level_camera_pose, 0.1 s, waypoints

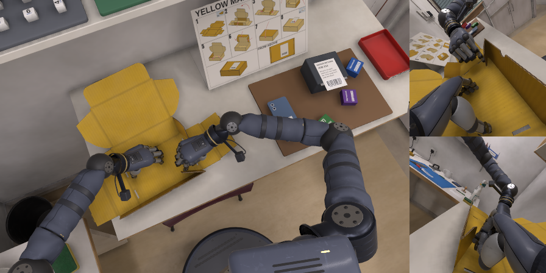R -62 1045 284, -35 91 -24, -81 -42 -41, 0, tips 21 43 80, 17 46 124, 6 43 74, -10 40 67, -22 39 60. L -189 1068 288, 0 100 2, -85 1 -53, 83, tips 15 2 124, 21 -95 125, 4 -96 125, -12 -97 122, -28 -96 107. Base. Camera 1945, 0 94 35, 100 0 0
R484761321465591476419458459000t500500500i500500500m500500500r500500500l500500500 L453767322500600502415501447083t500500500i500500500m500500500r500500500l500500500 B500500500

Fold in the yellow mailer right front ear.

R485760324466590474419458460000i499505502r501499500l500499500 L453772321498600500414498449068t499491501m503500502l500499499
